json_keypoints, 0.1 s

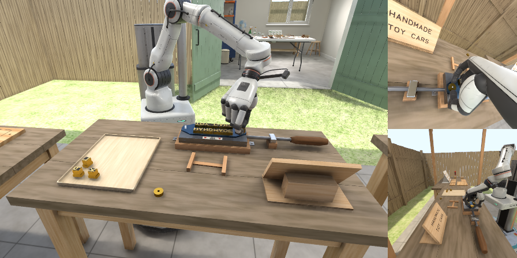R 587 275 902, 3 -2 -100, 68 -73 3, 8, tips 16 46 154, 28 88 156, 9 61 92, -14 58 82, -31 58 75. Base. Camera 1246 -39 1294, -86 17 -47, 20 98 -1
{"arm": {"points": [584.1, 277.0, 1021.5, 577.8, 285.1, 901.2, 596.5, 264.9, 902.0], "thumb": [16.4, 45.7, 154.0], "index": [28.3, 87.9, 155.7], "middle": [9.4, 61.3, 92.3], "ring": [-14.1, 57.6, 82.5], "little": [-31.0, 58.4, 74.6]}, "base": [0.0, 0.0, 0.000]}

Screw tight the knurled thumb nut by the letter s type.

{"arm": {"points": [585.0, 276.8, 1020.2, 575.3, 284.3, 899.8, 601.1, 266.4, 900.7], "thumb": [16.5, 43.8, 154.0], "index": [28.1, 90.4, 155.6], "middle": [9.4, 61.7, 92.2], "ring": [-14.3, 57.2, 82.3], "little": [-29.7, 58.1, 73.9]}, "base": [0.1, 0.1, 0.000]}
